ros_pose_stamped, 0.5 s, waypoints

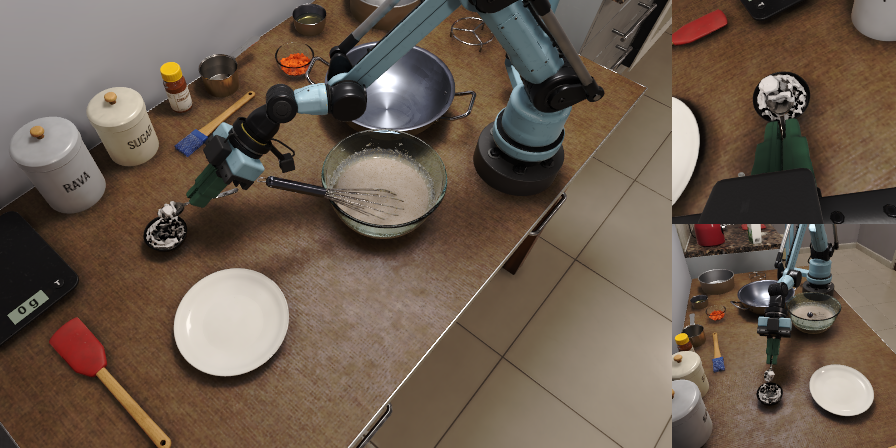R 579 105 80, 70 31 -65, 40 -92 -1, 5. Camera 378 646 805, -3 -55 -84, -100 5 0
pose: {position: {x: 0.5790, y: 0.1052, z: 0.0798}, orientation: {x: -0.889, y: -0.185, z: -0.411, w: 0.089}}
gripper: {position: 0.0053}

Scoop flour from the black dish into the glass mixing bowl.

pose: {position: {x: 0.5101, y: 0.0709, z: 0.1327}, orientation: {x: -0.883, y: -0.208, z: -0.408, w: 0.099}}
gripper: {position: 0.0000}
